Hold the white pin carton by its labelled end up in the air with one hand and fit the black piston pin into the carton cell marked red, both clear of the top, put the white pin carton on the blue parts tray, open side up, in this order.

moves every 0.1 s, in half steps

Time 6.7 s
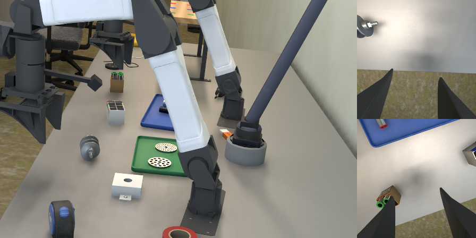C520 R471613673502600498482498402075 L446615529501600501483501401075

R500500500500500500465 L500500500500500500493
R501496496504504505500 L497498511503504503500
R503488484511512513500 L495496529507512510500
R518480465517518522500 L494494561511522520500
R539468439520522529500 L493494597515534527500
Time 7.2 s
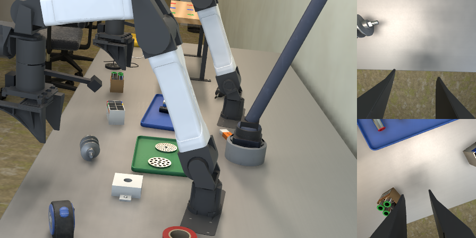C520 R473613671500600501479501402040 L446615531499600502480502402068

R560462418520522538500 L502490630519544532500
R575468413518522543500 L505484647522550535500
R589490419516522543500 L510482650524552536500
R596514427512524543500 L515484646526552534500
R594538440507522542500 L521486643526550534500
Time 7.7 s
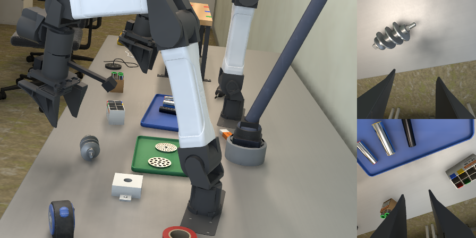C520 R491610654481598509473504404040 L449615555487598514452506412068

R592556452503520541500 L522486642527550531500
R585566464499516536500 L529484642527550531500
R574574476499510530500 L531482643529552531500
R558572484499506523500 L535486642528552527500
R541566491500504515500 L539494641526552523500
